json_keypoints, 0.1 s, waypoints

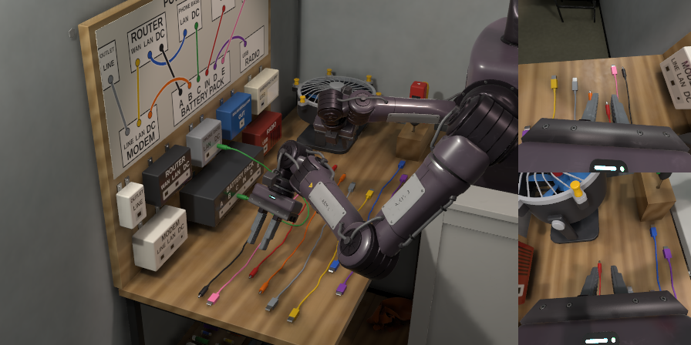R 519 -357 109, 4 -57 -82, -100 -2 -4, 23. L 526 174 113, 20 56 -81, 97 -23 8, 23. Base. Camera -55 1396 1085, 37 -78 -50, -91 -42 -1
{"right": {"points": [513.9, -287.6, 207.5, 540.6, -356.0, 110.3, 497.9, -357.0, 108.6]}, "left": {"points": [502.2, 107.0, 209.6, 546.4, 169.1, 114.4, 504.9, 178.9, 111.2]}, "base": [0.0, 0.0, 0.000]}

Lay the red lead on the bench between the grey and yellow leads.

{"right": {"points": [521.1, -299.0, 182.3, 550.6, -366.7, 85.3, 507.9, -368.0, 82.6]}, "left": {"points": [526.4, 94.6, 183.9, 557.0, 162.6, 87.4, 514.4, 164.8, 85.0]}, "base": [0.0, 0.0, 0.001]}
